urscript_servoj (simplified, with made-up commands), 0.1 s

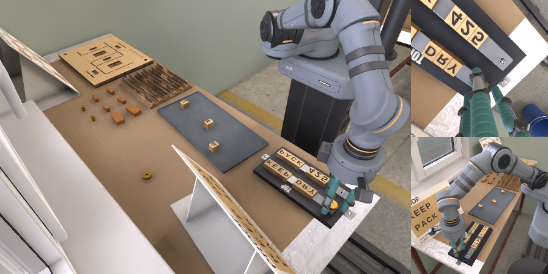R joints 16 -74 51 79 -16 61 139, 442 332 839, -1 -2 -100, -99 12 1, 42. Torso joints 721. Base. Camera 948 441 1474, -48 -55 -69, -74 68 -3
servoj([0.2807, -1.2995, 0.8817, 1.3719, -0.2851, 1.0632, 2.4207])
rq_move(172)
set_torso([0.721])
set_base([0.000, 0.000, 0.0000])

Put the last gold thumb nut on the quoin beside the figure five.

servoj([0.2821, -1.2989, 0.8762, 1.3741, -0.2861, 1.0670, 2.4174])
set_base([0.000, 0.000, -0.0001])
